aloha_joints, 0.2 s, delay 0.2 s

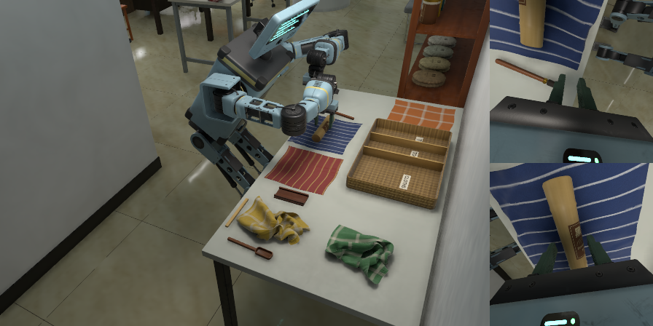R joints 124 14 -86 105 91 -94 3, 435 4 846, 0 0 -100, 100 -3 0, 58. L joints 132 40 -83 137 103 -94 7, 344 136 892, 0 0 -100, -100 1 0, 24. Torso joints 298. Base. Camera 907 -1525 1825, -41 69 -60, 88 47 -7
[2.295, 0.700, -1.444, 2.384, 1.789, -1.641, 0.121, 0.22, 2.156, 0.242, -1.498, 1.836, 1.584, -1.643, 0.053, 0.53, 0.298, 0.000, 0.000, 0.000]

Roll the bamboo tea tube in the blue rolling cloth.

[2.294, 0.697, -1.446, 2.385, 1.786, -1.639, 0.125, 0.21, 2.214, 0.266, -1.433, 1.888, 1.664, -1.708, 0.081, 0.53, 0.298, 0.000, 0.000, 0.000]
